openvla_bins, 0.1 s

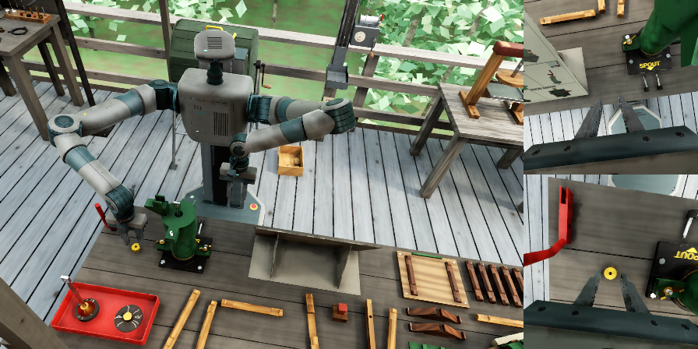R -480 257 1314, -8 69 72, 99 16 -5, 46. L -99 112 1340, -11 82 56, -99 -16 4, 40. Base. Camera 1206, 8 -69 -72

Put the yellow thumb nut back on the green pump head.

127 132 131 128 128 128 90 128 128 128 128 128 128 80 128 128 128
